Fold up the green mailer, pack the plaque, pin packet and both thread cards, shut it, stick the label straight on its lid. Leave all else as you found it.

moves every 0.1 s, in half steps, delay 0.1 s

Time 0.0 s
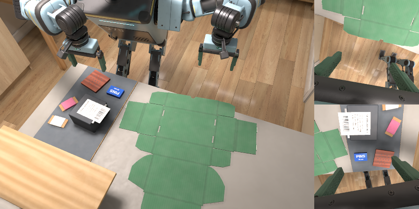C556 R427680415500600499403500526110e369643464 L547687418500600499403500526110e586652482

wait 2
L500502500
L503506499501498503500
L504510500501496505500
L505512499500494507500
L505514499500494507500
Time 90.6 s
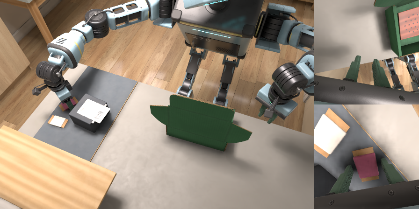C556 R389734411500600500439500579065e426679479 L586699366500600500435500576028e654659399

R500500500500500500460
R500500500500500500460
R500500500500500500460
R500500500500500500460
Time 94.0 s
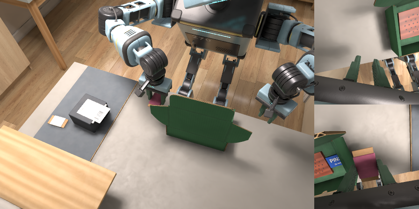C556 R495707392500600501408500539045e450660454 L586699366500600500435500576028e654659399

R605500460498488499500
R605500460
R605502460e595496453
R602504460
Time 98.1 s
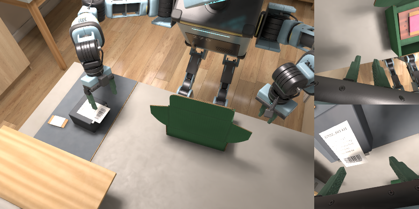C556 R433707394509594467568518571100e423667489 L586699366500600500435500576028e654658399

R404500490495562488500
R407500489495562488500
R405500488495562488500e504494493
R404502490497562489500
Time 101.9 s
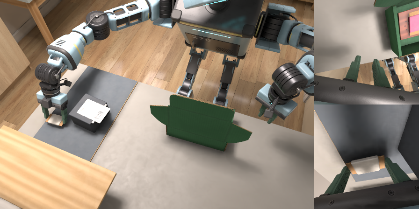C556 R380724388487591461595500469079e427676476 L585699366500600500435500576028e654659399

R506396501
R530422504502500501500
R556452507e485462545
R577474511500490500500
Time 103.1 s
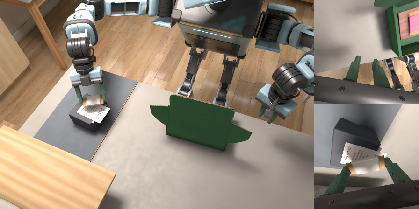C556 R432706395509591460597501522079e422666493 L586699366500600500435500576028e654659399

R611500512500456500500
R610502511500458500500
R608502510501458498500
R608502505501456498500e513490470
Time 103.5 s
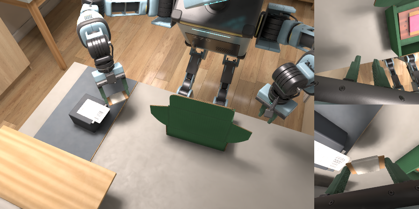C556 R456706398521591465585501552079e423666490 L586699366500600500435500576028e654659399

R609502499500458500500
R611502493500458500500
R609502488501458498500
R606502481501458498500
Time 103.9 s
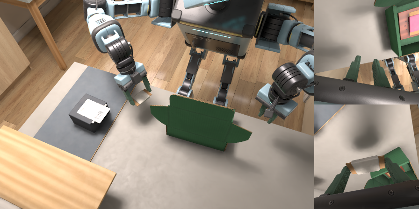C556 R480707397531592474564500577079e428664479 L586699366500600500435500576028e654659399

R606500474498458499500
R604502468498460499500e551498425
R602502465500464500500e560494426
R601502462500474500500e567498426
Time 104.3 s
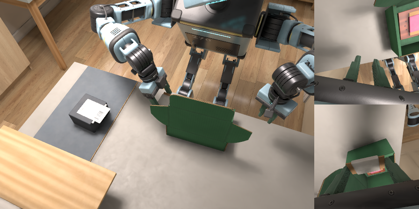C556 R503707390537592484539500592079e440664463 L586699366500600500435500576028e654658399

R602504460e569496434
R602502460
R601502462
R596518463
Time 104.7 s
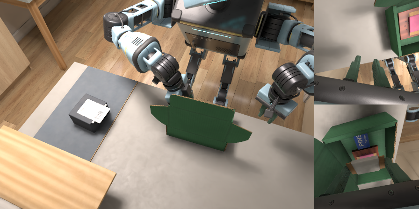C556 R525708382538592486534500594079e456663449 L586699366500600500435500576028e654658399

R583544465
R559568474
R529582487
R505578496
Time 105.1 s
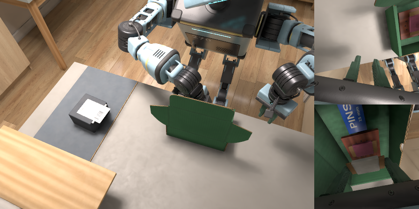C556 R538721377537592486534500594079e466669442 L586699366500600500435500576028e654658399

R500562500e498526496
R500540500500500500510e497512501
R500518500
hold
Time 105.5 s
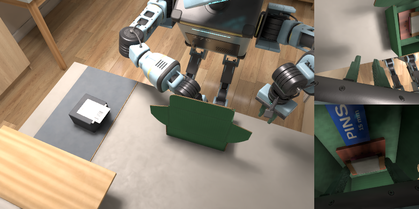C556 R539730377538591486534500594079e466673441 L586699366500600500435500576028e654659399

hold
hold
hold
hold
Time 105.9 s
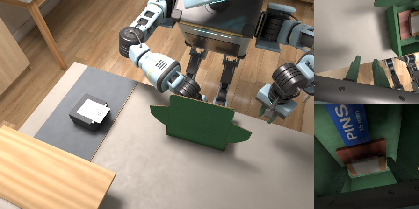C556 R538730377538592486534500594089e466673441 L586699366500600500435500576028e654659399

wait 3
R501456503 L485476489499526506518
R500414504 L470452480498550511500
R491396507499500497500 L464442479497558512500
R481404512499500495460 L465444477497560512500e466482491
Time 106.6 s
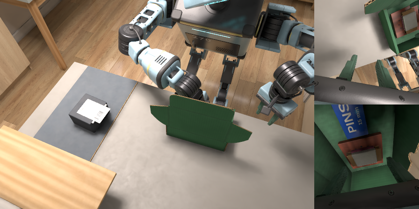C556 R538718377538591486534500594089e465667443 L582692363495600500454497589046e650657397

R457420519498500492460 L462446473499560513500e461482491
R434442529498500492460 L459450471499558513500e453484489
R419456536499500490474 L454464464497558512500e445494484
R413464537497500489500 L454478457497558512500e438500482
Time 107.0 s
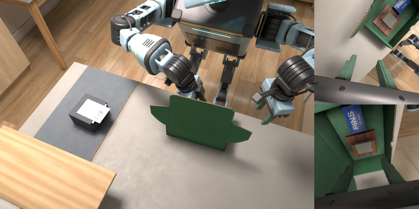C556 R527702382543589484534500594051e452662452 L573681357486599504497496600046e639654394

R412468532496500491500 L454496452497552512500e437502484
R410466526498500492500 L457506454498542511500
R408464518498498492500 L475508471499524506500
R408466511498498492500 L492504490
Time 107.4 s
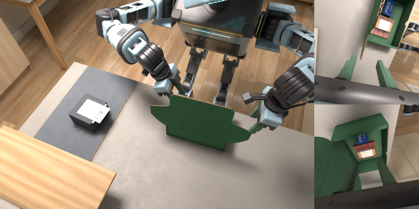C556 R508695389549585482535500594047e439664464 L564680347481598509532498595046e627655391

R408466506498500492500e469504537
R409466500498500492500e476500532
R416472481499500490500
R431482460498500492500
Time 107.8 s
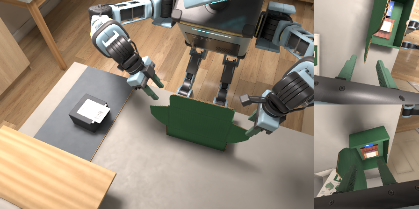C556 R488687389555581481534499594047e434665469 L564681347481598508533498594046e627655391

R463496441499500495500
R490506438499500497500
R503508460
hold
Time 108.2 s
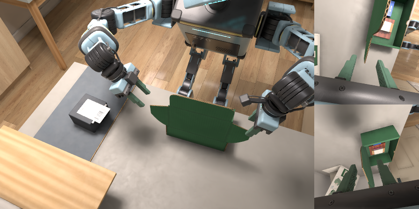C556 R481686377558579480534498594047e440666461 L564681347481598508533498594046e627655391

hold
hold
R513518494 L495520497
R526534487 L489542496
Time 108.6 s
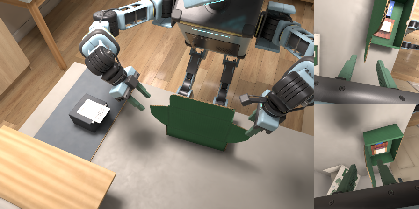C556 R481687377558579480534499594047e440667461 L564681347481598508533499594046e627656391

R531544486 L487552495
R528538488 L489548496
R517524494 L494528499
L497510501
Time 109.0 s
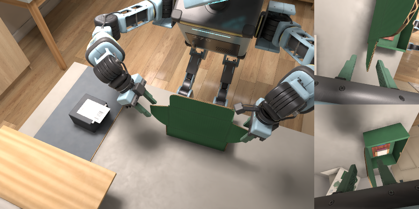C556 R487695374558579480534499594047e441670459 L561691346481598509533498594046e628660390

hold
R499500502500500500493 L500500500500500500493
R500500500
R500500500500500500493 L500500500500500500493
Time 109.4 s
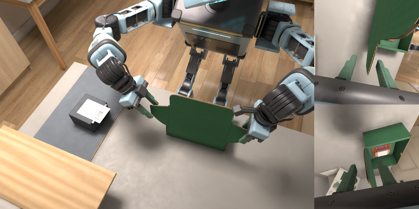C556 R488696374558579480534499594039e441670459 L561692346481598508533498594039e628660390

hold
R500500500500500500493 L500500500500500500493
hold
R500500500500500500493 L500500500500500500493
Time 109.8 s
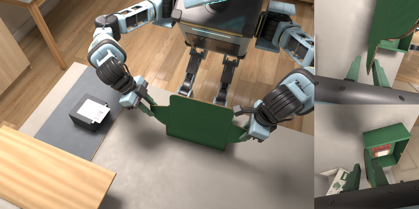C556 R488696374558579480534499594027e441670459 L561692346481598508533498594025e628660390

hold
R500500500500500500493 L500500500500500500493
hold
R500500500500500500495 L500500500500500500496
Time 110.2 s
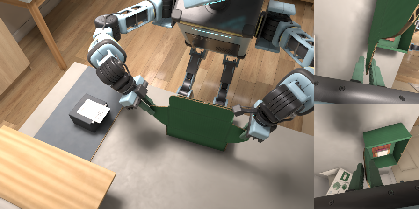C556 R488696374558579480534499594013e441670459 L561692346481598508533498594011e628660390

hold
R500500500500500500497 L500500500500500500497
hold
R500500500500502500500 L500500500500498500500
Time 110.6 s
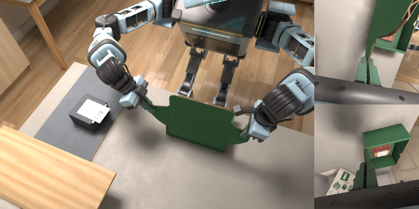C556 R488696374558579480534499594003e441670459 L561692346481598508533498594002e628660390

R501500505500516500500 L501500505500486500500
R505500512500528500497e473486535 L503500511500472500500e524490507
R508500514500534500500 L504500514499466497500e522492506
R508500514500534500500 L502500513501464498500e519496504
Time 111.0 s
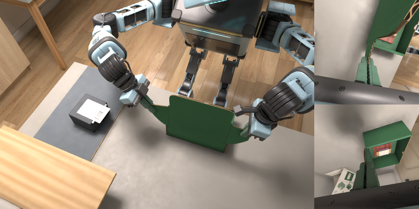C556 R488696376555579472547499588003e437668465 L561692348480598505520499598002e632659391

R511500513500534500500 L502500513501464498500e518492506
R511500513500534500500 L501500514501464498500
R512500512500534500500 L501500514501466498500
R512500512502534501500 L499500513501466498500
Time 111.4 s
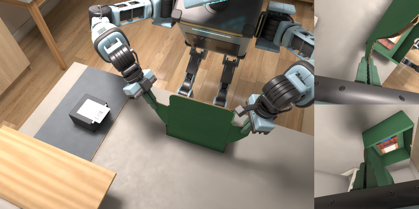C556 R490695379546579459568499573003e433664471 L562691351479598500494499600002e636658392

R513500510502536501500 L497500512501464498500
R513500510502536501500 L496500514501464498500
R514500508500534500500 L496502514501466498500
R514500508499534502500 L495502513501466498500
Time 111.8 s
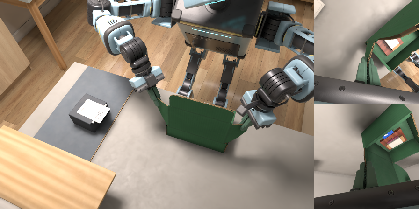C556 R493695381533579449585499553003e433659474 L561691354480598494468499595002e638657393

R517502510496536502500 L495502516498464499500e509488508
R519504511494536503500 L495504520495464501500e513484510
R519506511492536502500 L495506520492464502500
R520506509492536502500e517490482 L495506520494464503500
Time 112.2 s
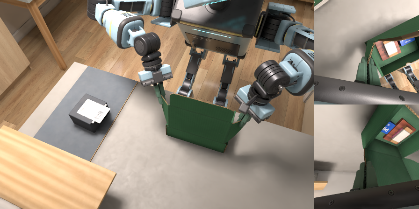C556 R497696384517577438596502529003e436652475 L560692357482597485444502583002e640654395

R519506507492536502500e520494474 L493506519494464503500
R519506507492538502500 L493508519495464504500e503502499
R520506505491536499500 L493508517494464506500e499512495
R520508505491536499500 L493508517494464506500
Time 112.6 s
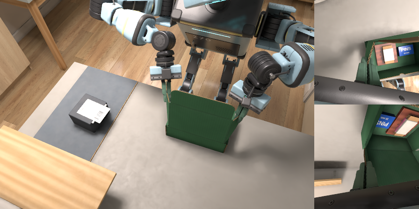C556 R501697386498572431600504502003e441649469 L558692361483595475424504565002e641654395

R520508502491536499500 L491508516494464506500
R520508502489536498500 L492510514493464508500
R518508501490536497500 L490510513495464509500
R518510501489534498500 L491510511492466509500
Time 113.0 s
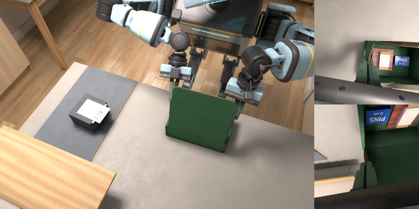C556 R505698387480566428597502475003e450647461 L557694365485592465409502542002e640653395

R512516507482520503500 L498518515485478510500
R508522514474508508500e522502483 L505524519475492511500e523524497
R506524517471502511500e519506483 L509528519471498511500e525530496
R505526515471500511500e522512478 L509528519469500510500
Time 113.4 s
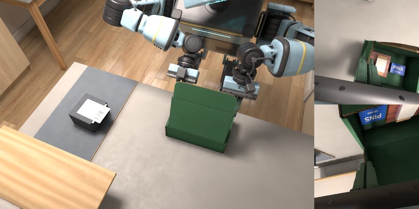C556 R508701389469552420593499463003e457648456 L556697369483584449405498530002e644657395

R505526512471500511500e525516473 L510530518470500508500
R505524512473502510500e535508472 L509530517473498510500
R504516509485502505500e526500483 L506520510485498505500
hold
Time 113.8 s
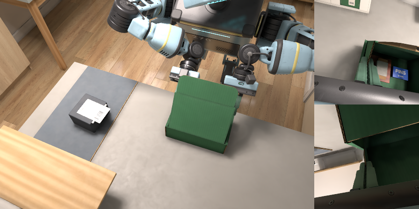C556 R509707391466531411593498463003e463650450 L558702373476569432405497531002e646659395

L500506500501500498500
hold
R500500500500500500500
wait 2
L503504499502500497522
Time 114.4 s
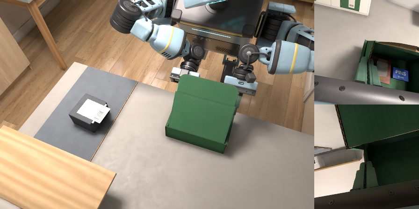C556 R509707391466530411593498463003e463650450 L558702373476569432405497531002e647660395

hold
hold
L498500499500498500500
L501496503501500498500
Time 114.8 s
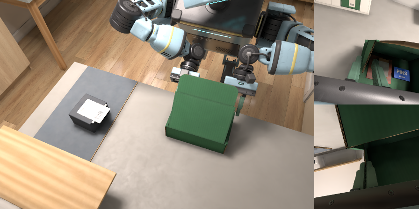C556 R509707391466531411593498463003e463650451 L558702373477570432405498531024e646660395

L508478521509506493500
L521458535517510487500e519486511
L542458520519512483500e533502515
L558470492522514483500
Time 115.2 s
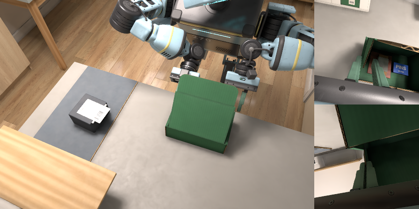C556 R509707392466531411593498463003e463650451 L561696378478576439406502535024e650658397

L566482474521514484500
L560482468519516483540
R502506501495500501500 L534462474514528480540
R501510503489500503500 L506438482508544479540
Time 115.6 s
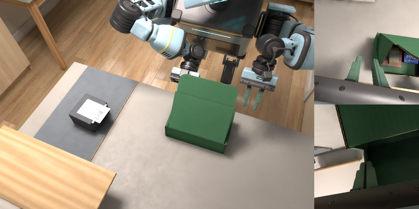C556 R509707392465530411593498463003e463650450 L574692372483587453412508547034e659660401

R501512505486500504500 L492428486504552477531
R502512504488500505500 L488428486503554479500e470466496
R501508503 L481430489503554479500e461460496
L474434494503554479500
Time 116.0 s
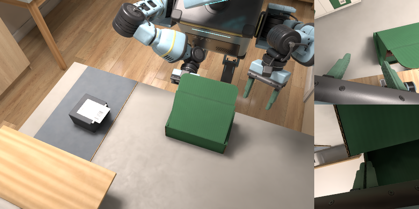C556 R509709392464521409593499463003e466653447 L573676369481591464438518576072e653653400

L456450500503554479500
L439468506503552479500
L430484512503552479500
L428494516503552479500
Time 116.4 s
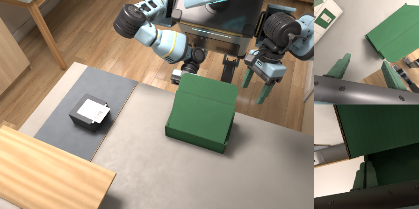C556 R509709392464521409593499463003e466653447 L562667370484595474476522595072e637647397

L427500518503554479500e415478494
L427502518503552479500
L427506518502548480500
L430518517502540485500
